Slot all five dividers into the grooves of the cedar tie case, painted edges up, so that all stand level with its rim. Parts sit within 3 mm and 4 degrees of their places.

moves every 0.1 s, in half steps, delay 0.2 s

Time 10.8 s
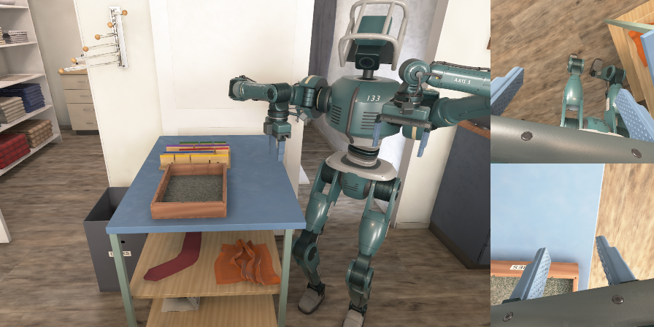C525 R529610498500600500527500404051e498565566 L614586456500600500420500561110e687544449

R445524585501564498500e497512607
R445524585500564500500
R443526585502564501500
R443526585502566501500
R443524585500566500500
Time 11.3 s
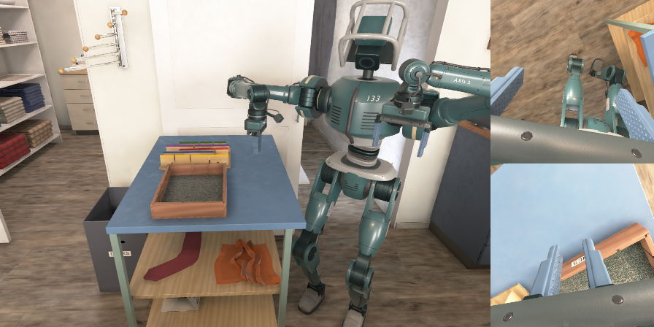C525 R513616522500600499465499406026e496569595 L614586456500600500420499561110e687544449

R444524587500564500500
R445524585500564500500
R443526585500566500500
R443526585500564500500
R443524585501564498500
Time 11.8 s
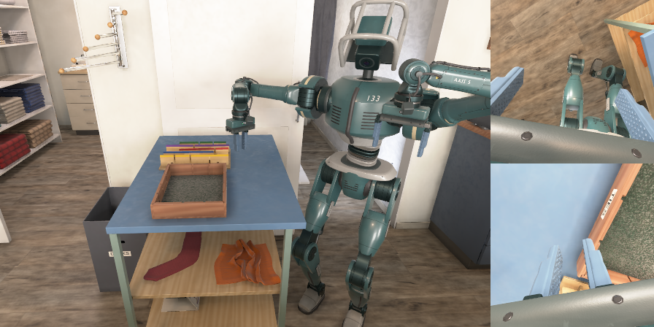C525 R498623546500600499417500445026e503574621 L614586456500600500420499561110e687544449

R443524585501564498500
R443524585500564500500
R442524586502566501500e540508540
R442524586502564501500e534510532
R443524585500564500500e529508525
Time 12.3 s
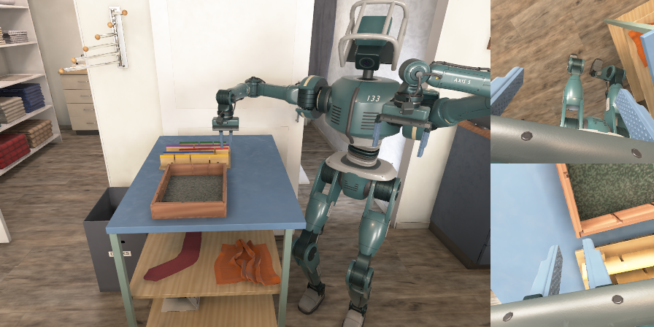C525 R482630570501600499400501504026e515577638 L614586456500600500420500561110e687544449

R444524583500564500500
R442526586500566500500
R445526585500564500500
R443524585500564500500
R444524583502564501500e501504498
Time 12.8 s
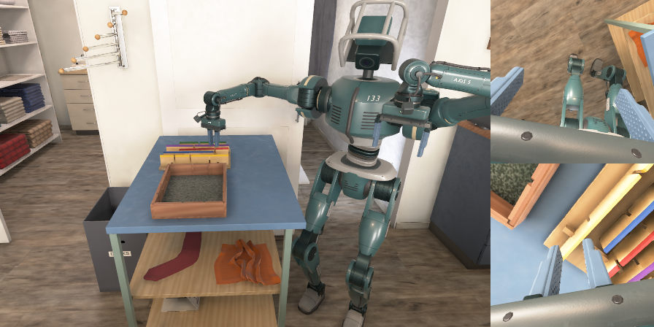C525 R466637594501600500422501563026e522578644 L614586456500600500420500561110e687544449

R450524574502564501500e495504496
R456524564500562500500e491504490
R467522547500556500500
R480518528500544500500
R490512513500524500500
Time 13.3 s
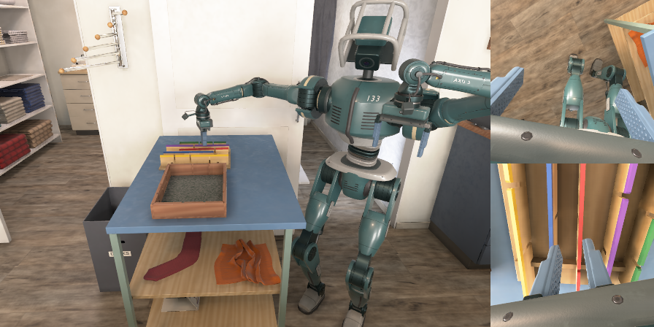C525 R453644616501600500473500596026e521578644 L614586456500600500420500561110e687544449

R498504504502510501500
R500502500
hold
hold
hold
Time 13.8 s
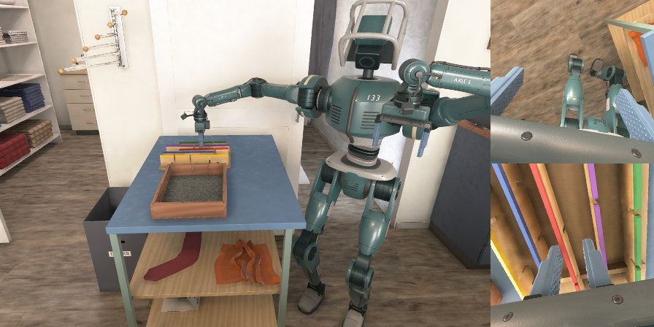C525 R450646620500600500495500600026e520578643 L614586456500600500420500561110e687544449

R500490504
R503480514
R503478534
R504482552
R507492566
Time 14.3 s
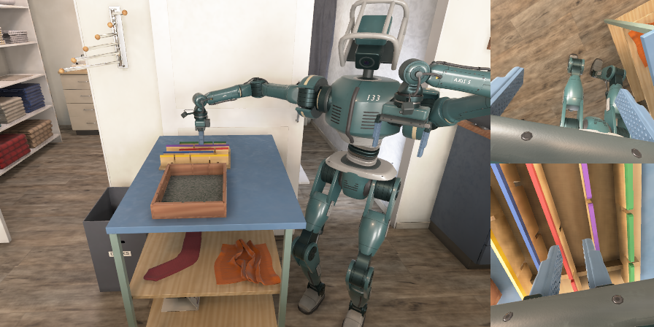C525 R450644622500600500495500600026e521578643 L614586456500600500420500561110e687544449

R508502570
R506512559499500502500
R504518538
R502518520
R501512509e502508501
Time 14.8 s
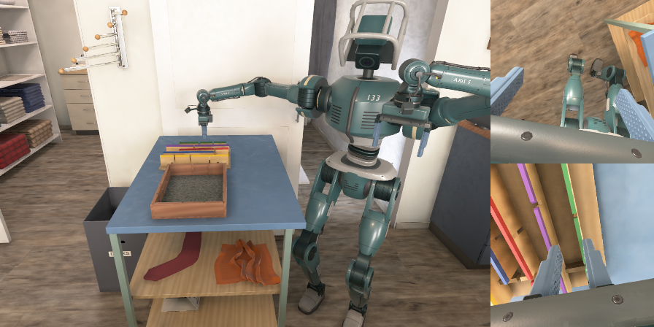C525 R452644639500600500495500600026e525578647 L614586456500600500420500561110e687544449

hold
hold
hold
hold
R501508498
R501518498
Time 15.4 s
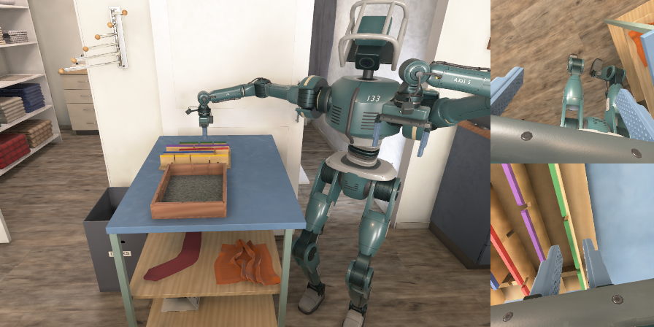C525 R452646641499600500495500600026e526579648 L614586456500600500420500561110e687544449

R499530497
R501538498
R500536500
R500532500
R498524499
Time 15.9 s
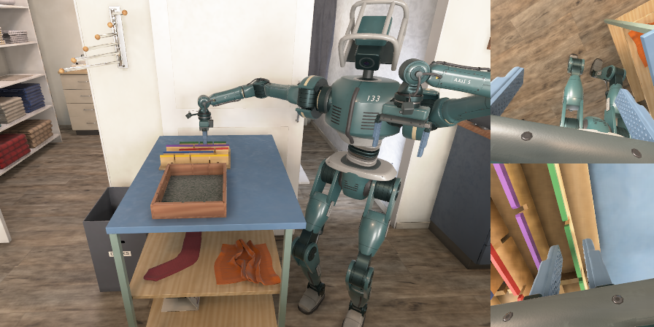C525 R452652640500600500495500600026e525579647 L614586456500600500420500561110e687544449

R500514500500500500474
R500508500
R500506500
hold
hold
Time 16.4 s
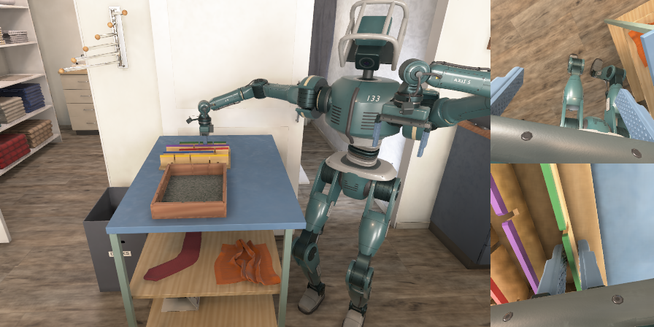C525 R452657640500600500495500600011e523580646 L614586456500600500420500561110e687544449

R500490500
R501474498
R501446492e513502510
R501422481
R504418460
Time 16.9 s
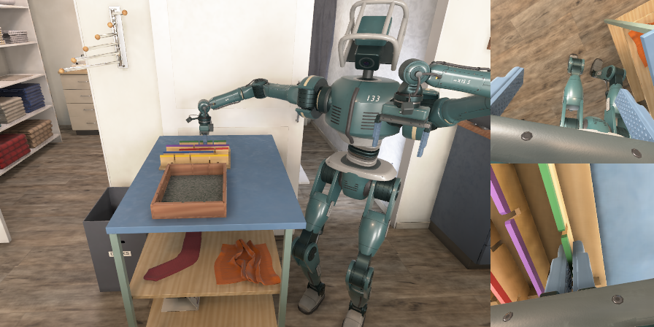C525 R452655640499600500494500600004e524579646 L613586456500600500420500561110e687544449

R506432440
R504458417
R504484402
R505496394
R505498394
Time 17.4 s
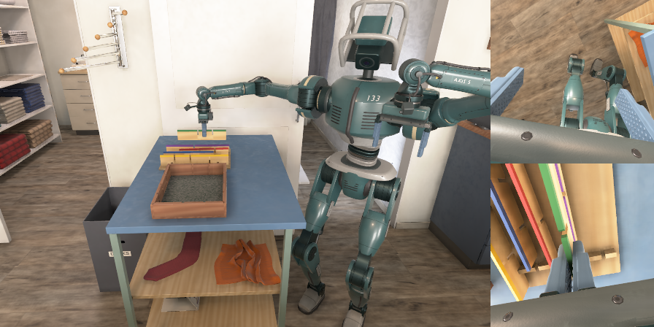C525 R453637627499600500495500600004e525578647 L614586456500600500420500561110e687544449

R505500394
R504500396
R505498394
R505498394499498497500
R504500396
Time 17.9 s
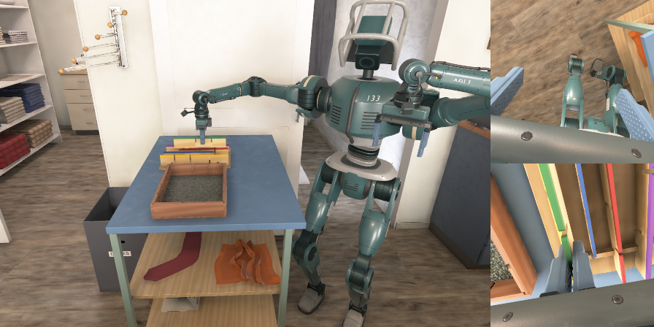C525 R454637598499600500495500600004e516577639 L614586456500600500420500561110e687544449

R504500396500500500500
R504498396
R506498396e464494435 Le500500500
R505502405
R503506415
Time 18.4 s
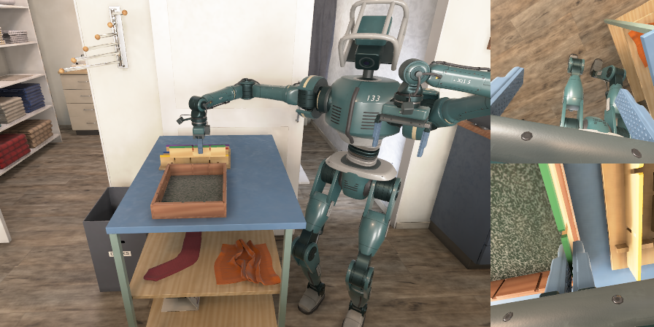C525 R455637568500600500494500600004e505576624 L614586456500600500420500561110e687544449

R504518439
R501522461
R501520483
R500512494
hold
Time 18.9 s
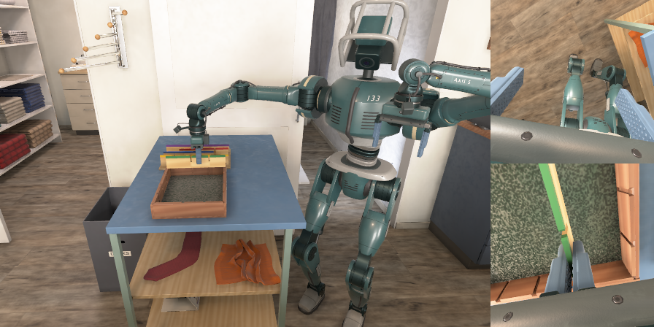C525 R456640548500600500494500600004e498576609 L614586456500600500420500561110e687544449

R500502500
hold
hold
R497500501499500502500
R496502500
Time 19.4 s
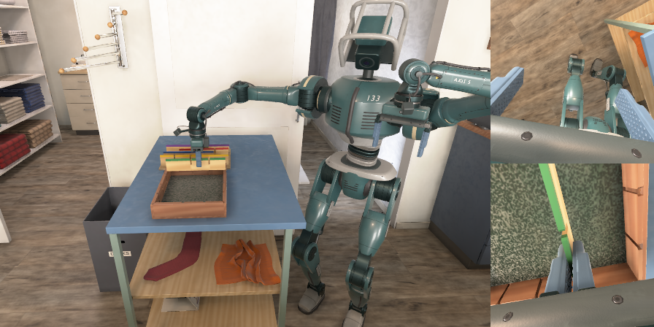C525 R456642547500600500494500600004e498576608 L614586456500600500420500561110e687544449

R496504500500500504500
R494506500501500507500
R494508500
R496510498501500503500
R498514499
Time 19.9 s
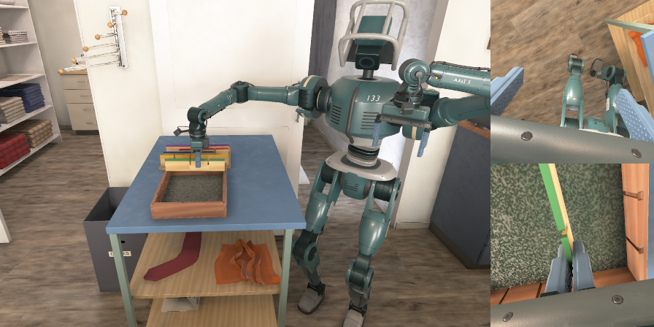C525 R455643547496600500494500600004e498577609 L614586456500600500420500561110e687544449

R500516500499500502500
R502514501
R504510502
R502508501499500497500
R500510500500500494500
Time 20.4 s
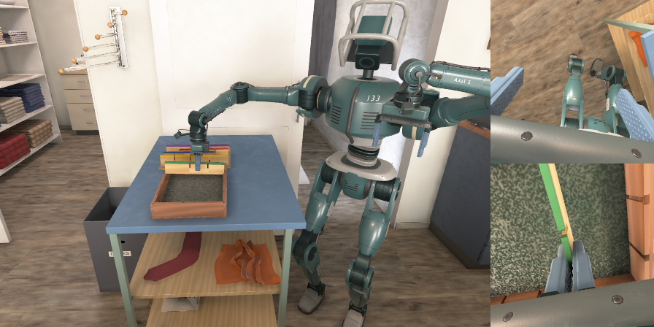C525 R455646547495600500494499600004e498577608 L614586456500600500420500561110e687544449

R501514498500500494500
R498518499500500496500
R498522499
R500526500
R500528500
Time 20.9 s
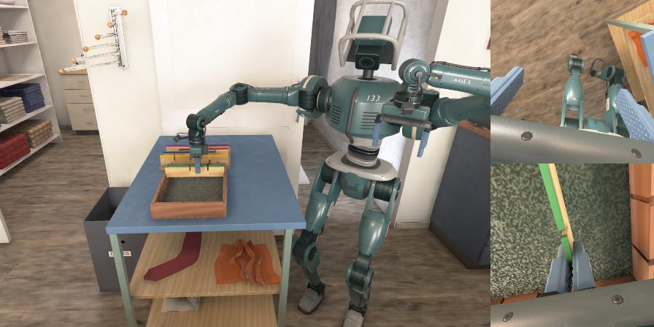C525 R455650547499600500494500600004e498578607 L614586456500600500420500561110e687544449

R500528500
R500524500
R500520500
R500512500
R498506499
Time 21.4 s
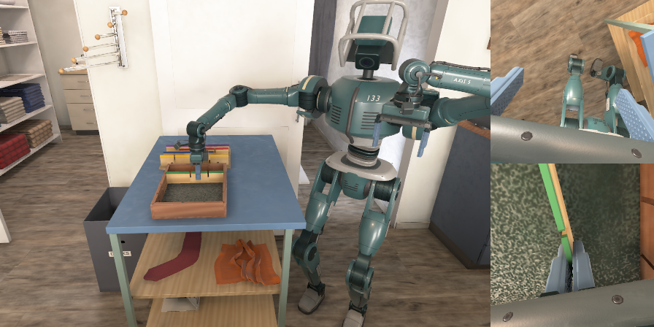C525 R455657547499600500494500600004e497581605 L614586456500600500420500561110e687544449

R499504497
hold
R500504500500500500500
hold
R500500500
hold
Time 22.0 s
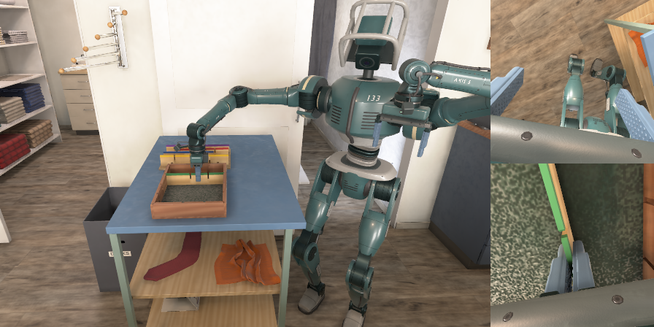C525 R455659547499600500494499600004e497581605 L614586456500600500420500561110e687544449

hold
hold
R498500499500500500511
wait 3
R502500501500500500511
R500494500
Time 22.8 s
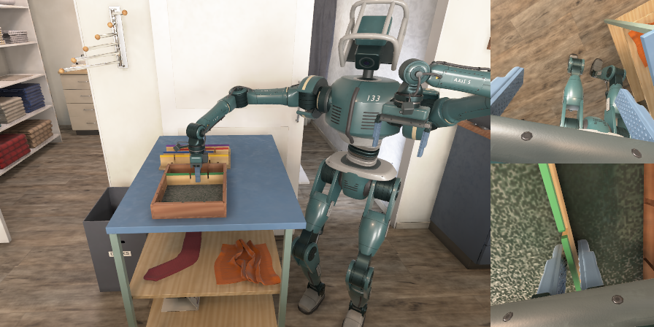C525 R454659547499600500494499600015e497581604 L614586456500600500420500561110e687544449

R500486500
R499462502
R500436511
R497430527
R494444545
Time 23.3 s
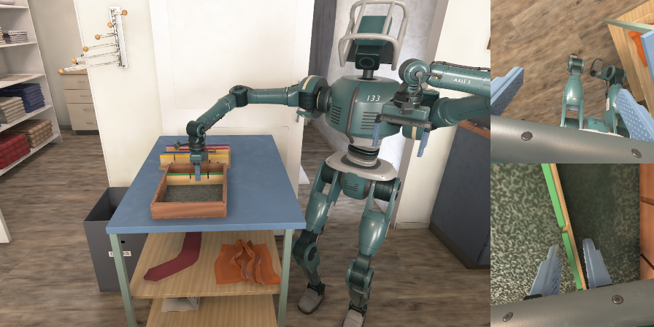C525 R455655547499600500494499600026e497580606 L613586456500600500420500561110e687544449

R490466565
R488486582
R488498592
R487502594
R487502594499502497500
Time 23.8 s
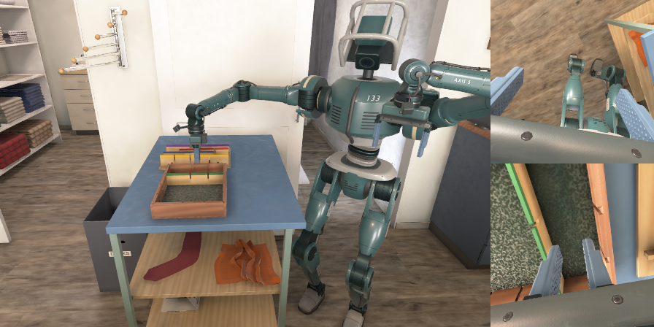C525 R453642562499600500494500600026e502577618 L614586456500600500420500561110e687544449

R487502594
R488504586
R490506572
R492512551
R495518533
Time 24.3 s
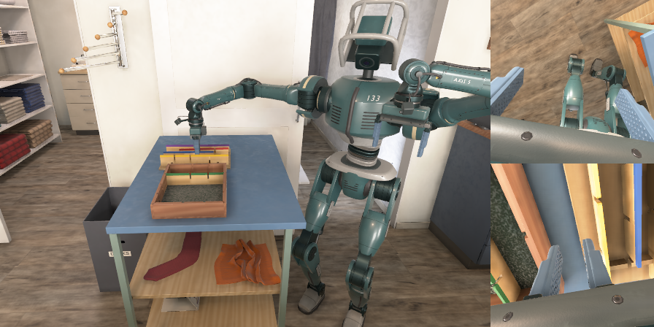C525 R449642587500600500495500600026e509577631 L614586456500600500420500561110e687544449

R498518516
R500512504
hold
hold
hold
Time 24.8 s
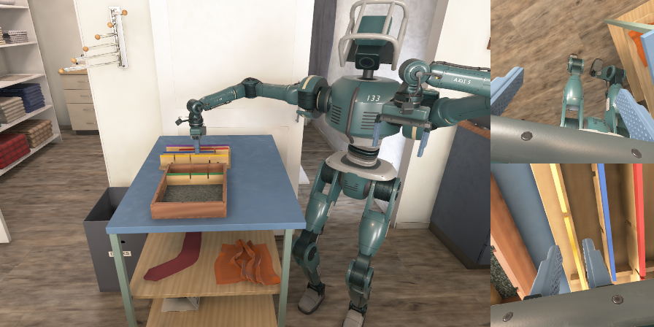C525 R448646596500600500495500600026e511576633 L614586456500600500420500561110e687544449

R497508501
R496516500
R496528500
R496534500
R498534499
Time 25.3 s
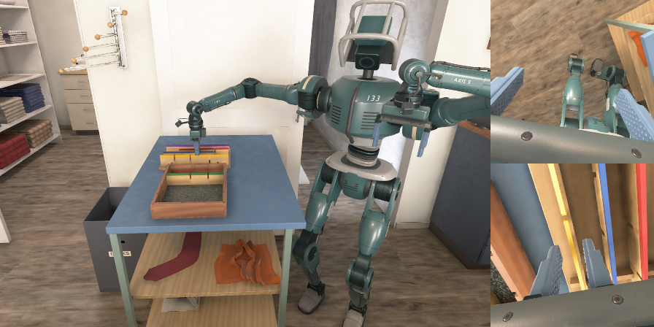C525 R448649596500600500495500600026e511577633 L614586456500600500420500561110e687544449

R500530500
R500522500
R498516499500500500474
R500510500
R500506500
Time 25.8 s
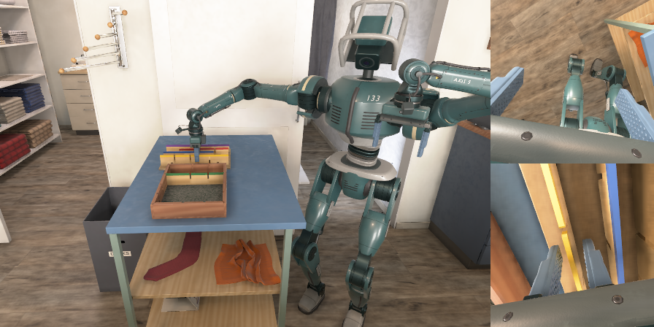C525 R447656596500600500495500600025e509577630 L614586456500600500420500561110e687544449

hold
hold
R500488500
R500472500
R500444500499498502500
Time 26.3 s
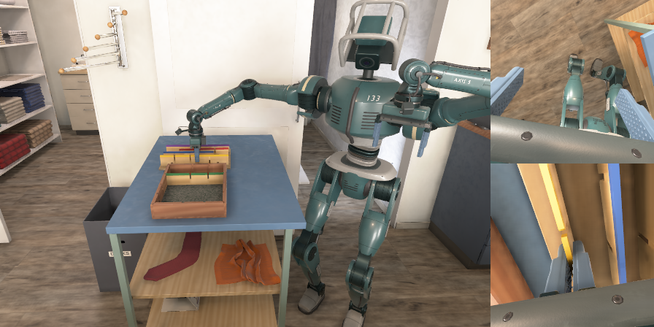C525 R447657596501600500495500600004e509578630 L614586456500600500420500561110e687544449

R502420496499492502500
R501420483500476500500
R499432465501460498500
R499460439501448498500
R502484418500440500500
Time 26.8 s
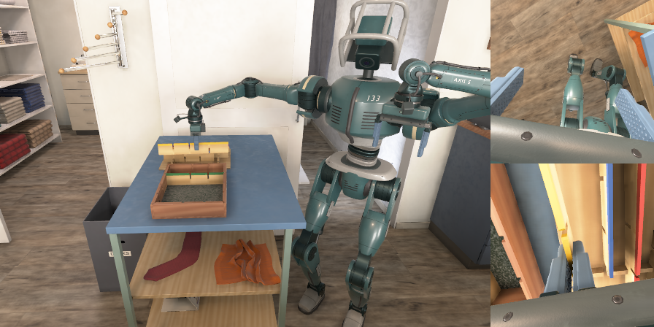C525 R447640593500600500482500598004e511576633 L614586456500600500420500561110e687544449

R502496401500438500500
R501500394500438500500e465496438 Le500500500
R499500393499438502500
R499496393499438502500
R503500395500440500500
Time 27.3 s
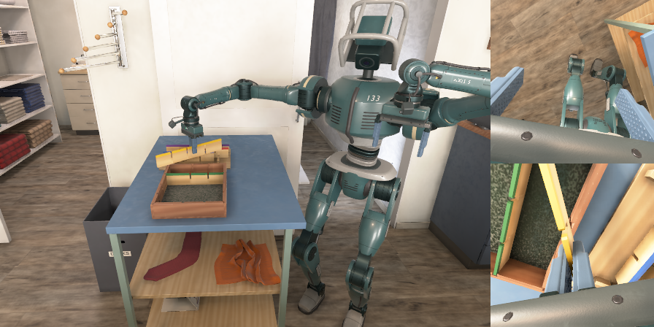C525 R447637568501600500431500573004e503576620 L613586456500600500420500561110e687544449

R502500392499438502500
R501504403499438502500
R501510414499440502500
R501520435500446500500
R500528459500456500500
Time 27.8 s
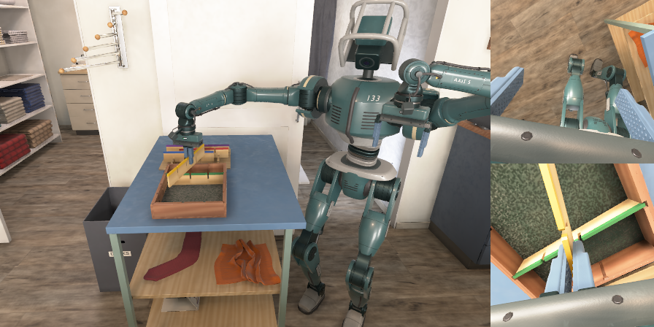C525 R447637540500600501402500522004e496576598 L614586456500600500420500561110e687544449

R499524482499474502500
R500514496499490502500
R500506500
hold
hold
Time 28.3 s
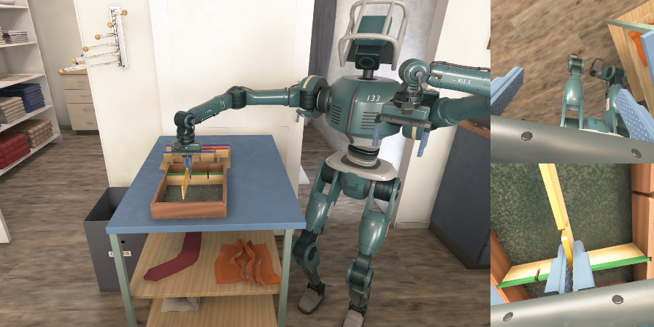C525 R447643532500600501400500494004e495579589 L614586456500600500420500561110e687544449

hold
R500500500498500499500
R499502502496500498500
R497504501496500498500
R498506499
R500510500
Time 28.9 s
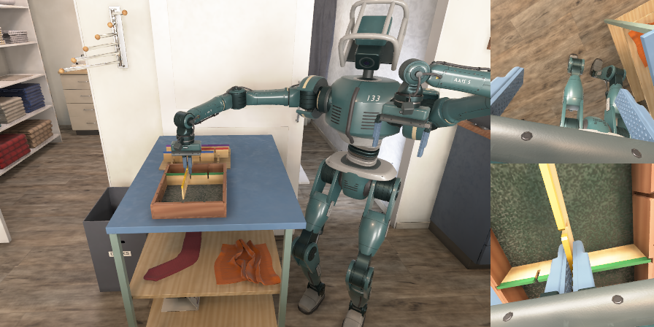C525 R447643532501600499400501494004e495579589 L614586456500600500420500561110e687544449

R500514500
R499514502
R500510504
R501508503
R500510500502500501500
